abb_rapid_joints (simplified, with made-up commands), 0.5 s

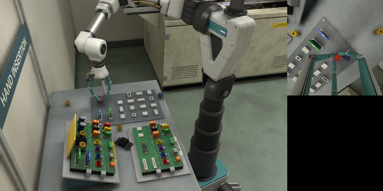R joints 101 58 -122 101 -89 67 -49, 477 -281 57, 0 0 -100, -1 -100 0, 19, tips 0 -4 199, 16 10 200, -22 9 201. Torso joints 429. Base. Camera 758 748 892, -35 -71 -61, -89 45 -1
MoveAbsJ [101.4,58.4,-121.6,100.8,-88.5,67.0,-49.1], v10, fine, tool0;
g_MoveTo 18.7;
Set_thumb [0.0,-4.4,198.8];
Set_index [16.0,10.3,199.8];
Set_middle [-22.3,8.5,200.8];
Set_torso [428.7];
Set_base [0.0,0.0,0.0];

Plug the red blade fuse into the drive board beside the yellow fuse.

MoveAbsJ [104.4,62.0,-124.1,110.5,-91.9,67.3,-6.6], v100, fine, tool0;
g_MoveTo 3.8;
Set_thumb [0.0,-3.9,198.7];
Set_index [9.2,9.0,198.0];
Set_middle [-16.3,7.5,199.6];
Set_torso [427.0];
